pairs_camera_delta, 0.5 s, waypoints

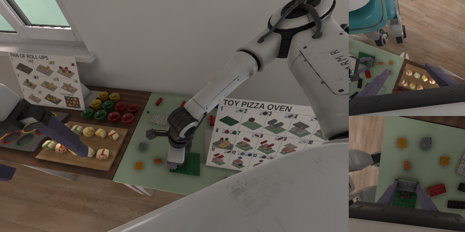R -1 179 495, -8 63 77, 13 -76 64, 62. L -271 96 246, 0 64 77, -94 26 -22, 128. Base. Head -20 50. Camera 533, 0 -64 -77

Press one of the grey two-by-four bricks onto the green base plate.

R: position x=+2 y=+13 z=+16 rotation rx=-0.2 ry=+0.1 rz=+0.2 grip=-12 | L: position x=+0 y=+0 z=+0 | base forward=+0 left=+0 turn_left=+0.0 | head pan=+0.1 tilt=+0.0
